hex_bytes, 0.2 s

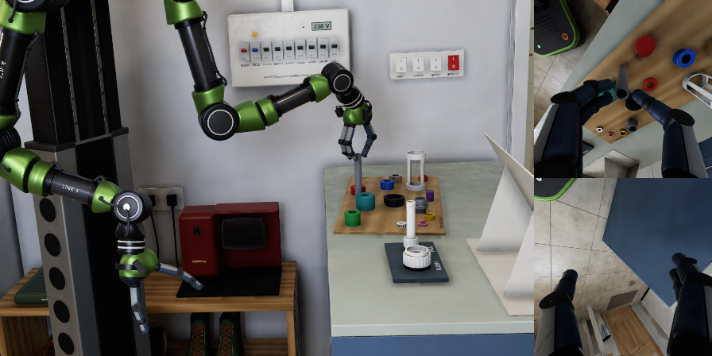R -250 666 1459, 55 83 -4, 78 -50 38, 126, tips 0 -75 146, 12 74 147, -12 74 147. L 237 472 1997, 0 100 0, 84 0 55, 25, tips 0 21 143, 12 -22 145, -12 -21 145. Base. Camera 1500, -1 26 97, 100 5 0

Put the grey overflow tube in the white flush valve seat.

8008008008008008000008008008008008008008008008007FC7FF8B1800800800E0080080C80C8007FC80D800800800800800800
